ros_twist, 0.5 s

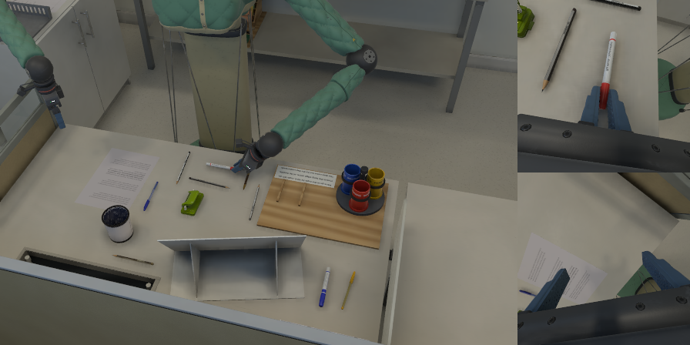R 563 -425 220, 0 0 -100, -78 -63 0, 110. L 542 225 24, -9 -65 -75, -99 13 1, 13. Base. Camera 1947 601 1519, -67 -14 -72, -17 98 -3

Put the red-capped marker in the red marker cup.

right_twist: {linear: {x: 0.000, y: 0.000, z: 0.000}, angular: {x: 0.00, y: 0.00, z: 0.00}}
right_gripper: {position: 0.110}
left_twist: {linear: {x: 0.044, y: 0.191, z: 0.131}, angular: {x: 0.59, y: 0.05, z: 0.05}}
left_gripper: {position: 0.000}
cmd_vel: {linear: {x: 0.000, y: 0.000}, angular: {z: 0.000}}
